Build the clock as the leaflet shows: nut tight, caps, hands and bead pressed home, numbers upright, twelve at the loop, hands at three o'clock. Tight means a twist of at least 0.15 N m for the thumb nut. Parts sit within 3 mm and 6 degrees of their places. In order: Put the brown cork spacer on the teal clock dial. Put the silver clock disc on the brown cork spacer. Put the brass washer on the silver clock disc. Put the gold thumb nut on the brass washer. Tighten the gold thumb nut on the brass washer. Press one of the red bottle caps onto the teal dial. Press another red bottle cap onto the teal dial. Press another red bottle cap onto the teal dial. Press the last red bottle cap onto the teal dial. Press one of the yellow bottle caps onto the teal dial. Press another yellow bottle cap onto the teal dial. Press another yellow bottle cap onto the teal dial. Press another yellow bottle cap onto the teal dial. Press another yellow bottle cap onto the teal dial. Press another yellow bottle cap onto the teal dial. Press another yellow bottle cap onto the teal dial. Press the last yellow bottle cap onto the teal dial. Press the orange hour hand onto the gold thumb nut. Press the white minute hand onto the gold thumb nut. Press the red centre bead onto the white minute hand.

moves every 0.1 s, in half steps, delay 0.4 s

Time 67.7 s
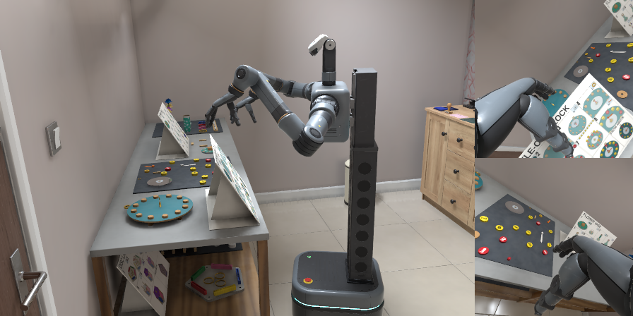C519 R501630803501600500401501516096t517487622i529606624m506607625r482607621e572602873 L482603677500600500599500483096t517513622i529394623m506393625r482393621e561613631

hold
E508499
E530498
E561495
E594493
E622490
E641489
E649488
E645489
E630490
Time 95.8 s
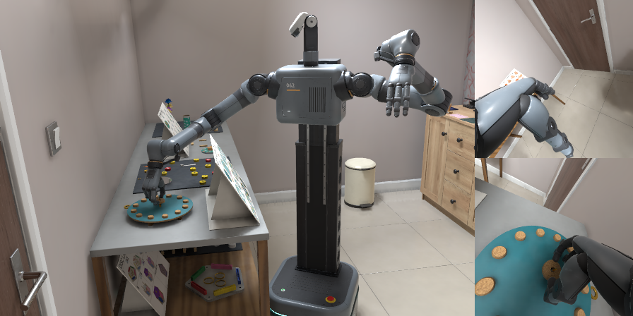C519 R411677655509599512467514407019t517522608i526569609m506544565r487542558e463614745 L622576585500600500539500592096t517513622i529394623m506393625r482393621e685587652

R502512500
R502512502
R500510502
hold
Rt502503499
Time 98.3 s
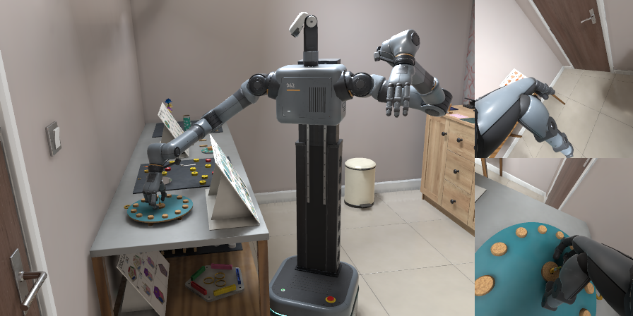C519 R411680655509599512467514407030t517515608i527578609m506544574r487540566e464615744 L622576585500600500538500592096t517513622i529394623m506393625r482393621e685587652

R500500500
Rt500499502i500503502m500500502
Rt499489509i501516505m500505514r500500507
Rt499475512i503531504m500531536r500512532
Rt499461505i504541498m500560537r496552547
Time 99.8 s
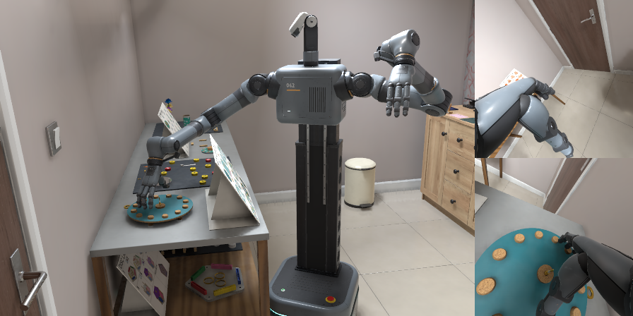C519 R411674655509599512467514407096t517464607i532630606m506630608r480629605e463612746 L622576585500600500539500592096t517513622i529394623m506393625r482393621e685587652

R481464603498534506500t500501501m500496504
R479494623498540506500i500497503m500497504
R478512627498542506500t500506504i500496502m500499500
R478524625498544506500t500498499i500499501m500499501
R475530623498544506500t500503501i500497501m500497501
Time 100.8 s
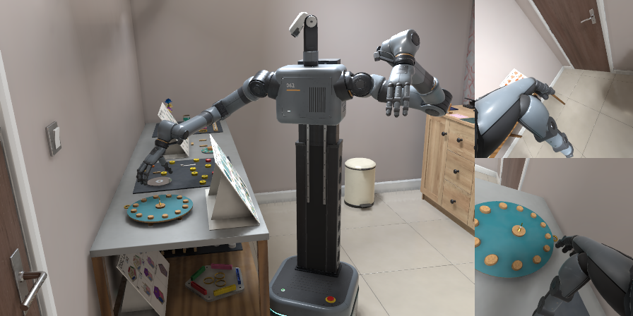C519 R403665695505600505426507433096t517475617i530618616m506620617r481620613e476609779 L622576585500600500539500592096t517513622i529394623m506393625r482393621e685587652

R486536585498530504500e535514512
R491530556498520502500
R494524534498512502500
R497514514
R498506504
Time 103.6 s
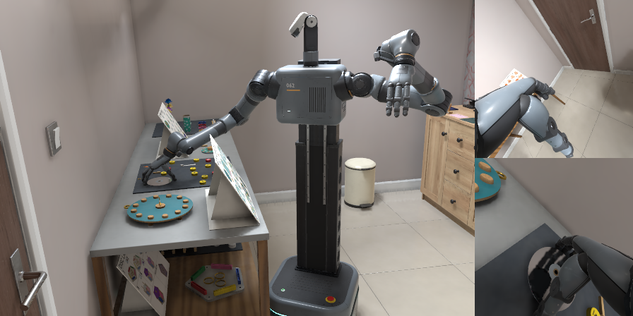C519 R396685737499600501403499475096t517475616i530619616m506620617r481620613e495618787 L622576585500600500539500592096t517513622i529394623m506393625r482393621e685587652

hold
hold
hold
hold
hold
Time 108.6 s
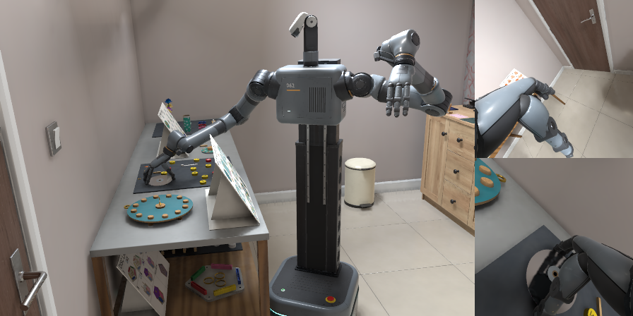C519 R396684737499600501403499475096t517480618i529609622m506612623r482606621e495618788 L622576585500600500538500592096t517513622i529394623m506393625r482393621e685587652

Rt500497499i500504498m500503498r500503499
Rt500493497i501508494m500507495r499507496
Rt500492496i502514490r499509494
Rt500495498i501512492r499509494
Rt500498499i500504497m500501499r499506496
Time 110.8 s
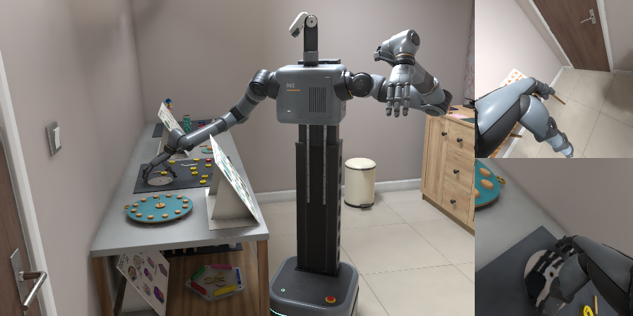C519 R397681738499600501403499475096t517474616i530619615m506620617r481619613e496617789 L622576585500600500539500592096t517513622i529394623m506393625r482393621e685587652

R500506502
R500504500
R500504500
hold
R500504500
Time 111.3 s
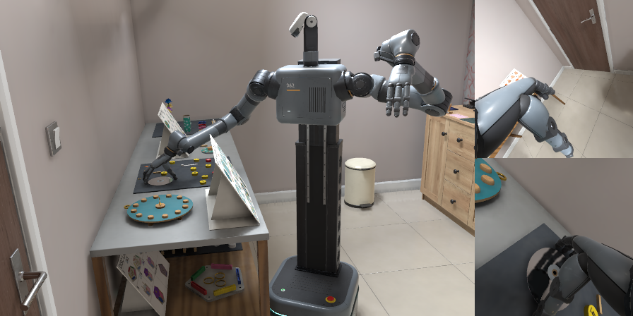C519 R397684738499600501403499475096t517474616i530619615m506620617r481619613e497618788 L622576585500600500538500592096t517513622i529394623m506393625r482393621e685587652

hold
R500504500
hold
R500504500
R500500500
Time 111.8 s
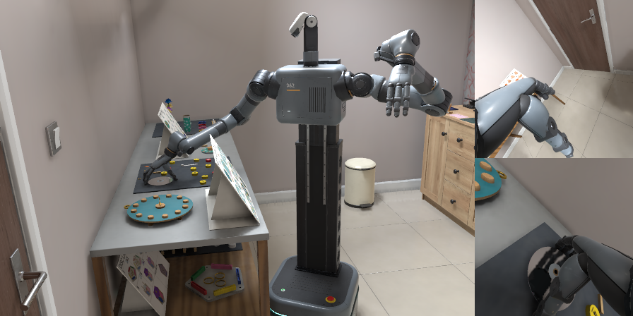C519 R397685738499600501403499475096t517474616i530619615m506620617r481619613e497618788 L622576585500600500539500592096t517513622i529394623m506393625r482393621e685587652

hold
hold
hold
hold
hold
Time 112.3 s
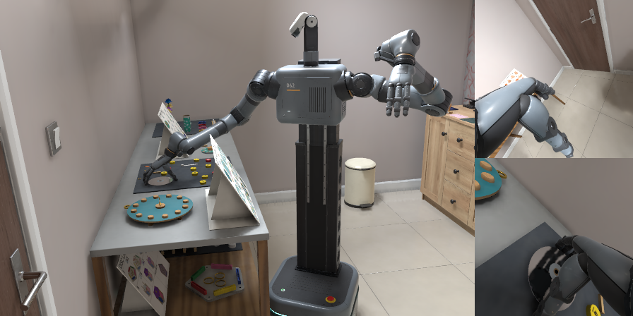C519 R397686738499600501403499475096t517474616i530619615m506620617r481619613e497619788 L622576585500600500539500592096t517513622i529394623m506393625r482393621e685587652

R500498500
R500496500t500503501i500498502m500497502r500498502
Rt500502501i500499500m500499500r500497502
Rt499507503i500496502m500497501
Rt500501500i500499500m500499500
Rt500504502i500497502m500498501
Rt500506502i500496502m500498501
Rt500499499i500500501m500499501
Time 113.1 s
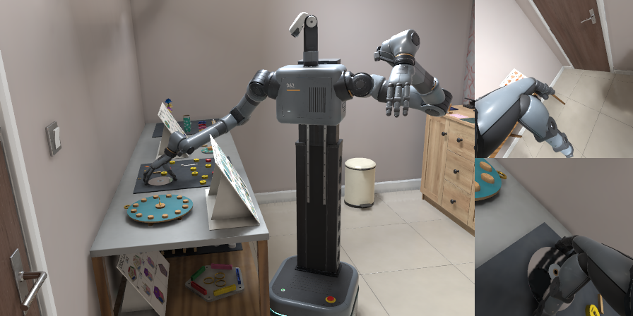C519 R397685738499600501403499475096t517476616i530617616m506618618r481617615e497618788 L622576585500600500539500592096t517513622i529394623m506393625r482393621e685587652

Rt500499499i500502499m500501500
Rt500503501i500499500m500499500r500496503
Rt500505502i500497501m500498501r500500501
Rt500498499i500500501m500500501r500501500
Ri500502500
Rt500495498m500501500r500501499
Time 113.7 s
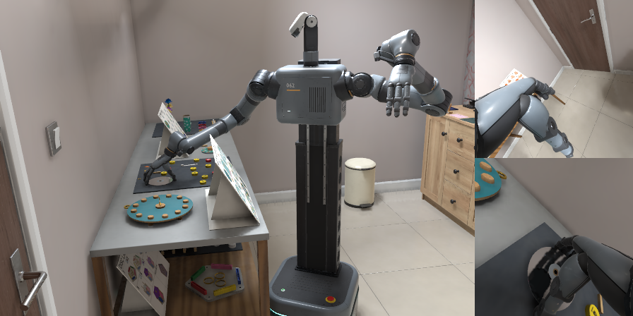C519 R397685738499600501403499475096t517479618i530615618m506616619r481616615e497618788 L622576585500600500538500592096t517513622i529394623m506393625r482393621e685587652

Rt500498499
Rt500501500i500497502m500499501r500497501
R500500500t500505502i499493504m500495503r501494503
Rt500505503i499493504
Ri499494503m500494503r500496503
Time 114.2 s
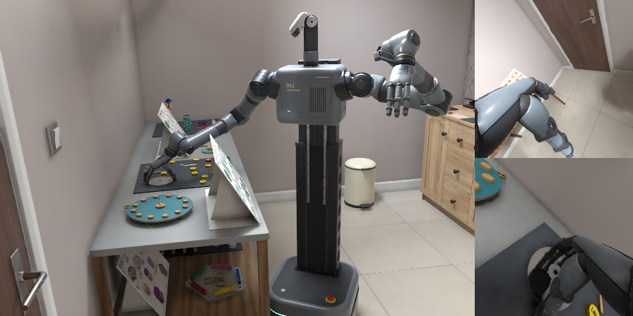C519 R397685738499600501403499475096t517477617i530615618m506616619r481616616e497618788 L622576585500600500539500592096t517513622i529394623m506393625r482393621e685587652

Rt500500499i500497501m500498500r501495503
Rt500502500i500496501r501495502
hold
Rt500504502i500497502m500498501r500497500
Rr500499500
hold
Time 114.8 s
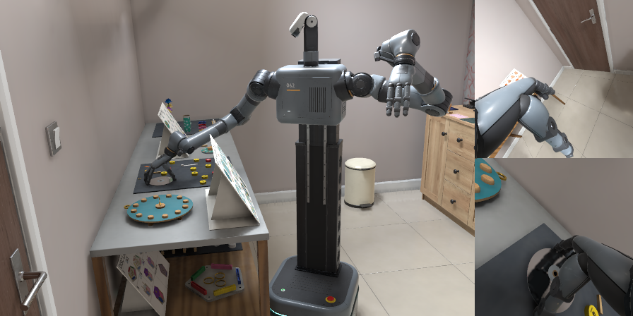C519 R397684738498600501403499475096t517479618i530610622m506614621r482609620e497618788 L622576585500600500538500592096t517513622i529394623m506393625r482393621e685587652

Ri500495502r500498501
hold
hold
R500500500
R500496500
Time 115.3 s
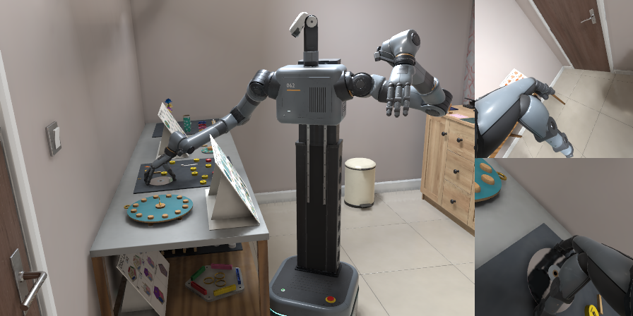C519 R397684738498600501403499475096t517481618i530610622m506614621r482606621e497618788 L622576585500600500538500592096t517513622i529394623m506393625r482393621e685587652

R498492500
R498486500
R500484500
R502486500
R500490500
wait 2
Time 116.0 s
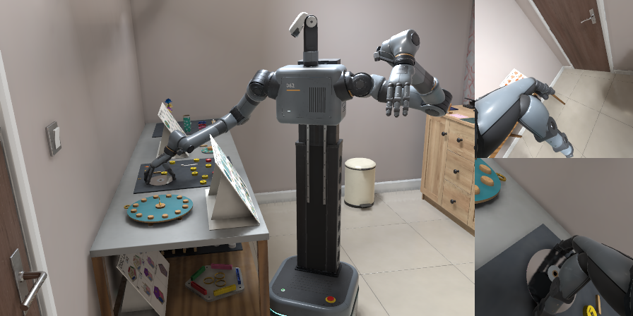C519 R396683738499600501403499475096t517481618i529610622m506613622r482606621e497618788 L622576585500600500539500592096t517513622i529394623m506393625r482393621e685587652

hold
hold
R502490492500492500500
R505480480500482500500
R508472460500464500500
R513470437498444500500i500497501
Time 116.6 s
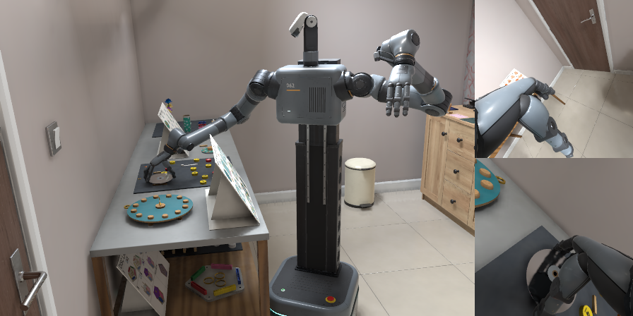C519 R397681738499600501403499475096t517481618i529610622m506613622r482606621e496617789 L622576585500600500539500592096t517513622i529394623m506393625r482393621e685587652

R516470413498428498500
R521470395498420498500
R523470385498420498500
R523472381498424498500
R523470377498430498500
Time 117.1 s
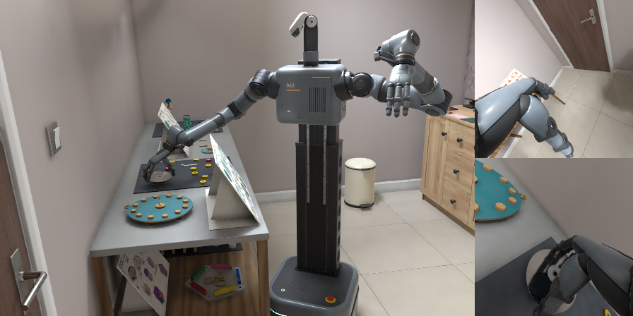C519 R399675727498600500417499445096t517481618i529610622m506613622r482606621e488605792 L622576585500600500539500592096t517513622i529394623m506393625r482393621e685587652

R525472377498438500500
R526474375498444500500
R527478377498454500500
R525488379498464500500
R523500385498472500500
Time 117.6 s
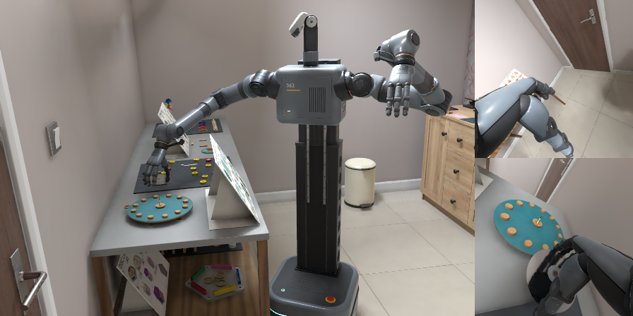C519 R405668696500600499471499404096t517481618i529610622m506613622r482606621e469596779 L622576585500600500538500592096t517513622i529394623m506393625r482393621e685587652

R520512401498482500500
R517518423498490500500
R512518451
R507516476
R502510492500500500500
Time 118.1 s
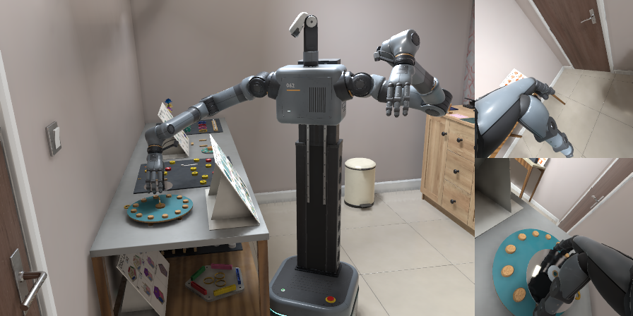C519 R412665664500600498507498400096t517481618i529610622m506613622r482606621e460602757 L622576585500600500538500592096t517513622i529394623m506393625r482393621e685587652

hold
hold
R500500502
hold
hold
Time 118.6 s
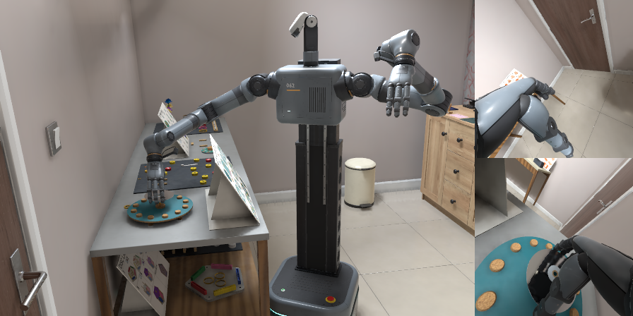C519 R414669655500600498510498401096t517481618i529610622m506613622r482606621e460606750 L622576585500600500538500592096t517513622i529394623m506393625r482393621e685587652

hold
R500500500
R500502500500500502500
R500506502
R502508502
R500510500
R500510500
R500510500
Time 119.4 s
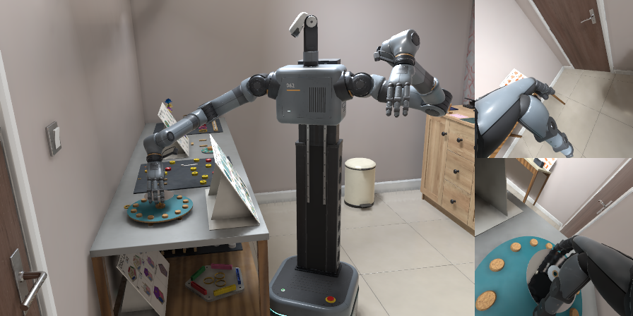C519 R414669655500600497510498401096t517481618i529610622m506613622r482606621e460606750 L622576585500600500539500592096t517513622i529394623m506393625r482393621e685587652

R500512500
R500510500
R502510500
R502510500
R500510500
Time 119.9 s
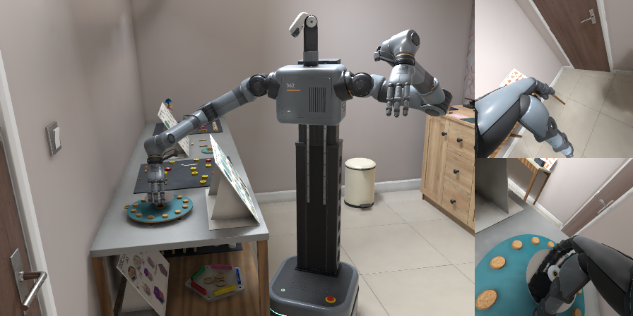C519 R414672655500600497510498401096t517481618i529610622m506613622r482606621e460607750 L622576585500600500539500592096t517513622i529394623m506393625r482393621e685587652

R498510500
R500510500
R500510500
R500510500
R500510500
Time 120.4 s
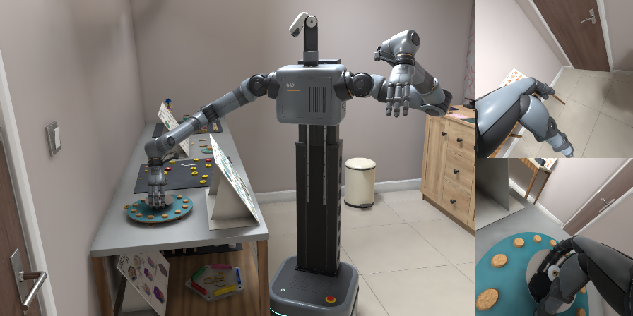C519 R414675655500600497510498401096t517481618i529610622m506613622r482606621e461608749 L622576585500600500538500592096t517513622i529394623m506393625r482393621e685587652

R500508500
R500510500
R500510500
R500508500
hold
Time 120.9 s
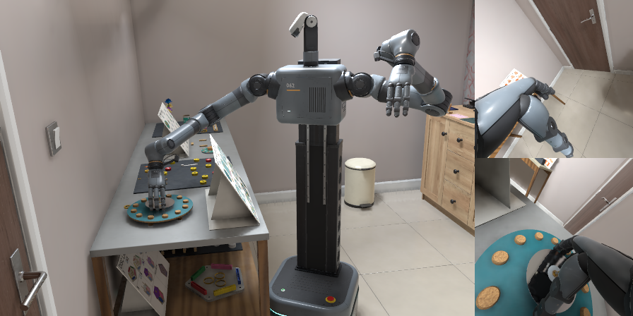C519 R414678655500600497510498401096t517481618i529610622m506613622r482606621e461609748 L622576585500600500538500592096t517513622i529394623m506393625r482393621e685587652

hold
hold
Rt499501500i500498501m500499500r500499500
Rt500499500i500501500m500499500r500499500
Rt500499499i500501499m500501499r500501500
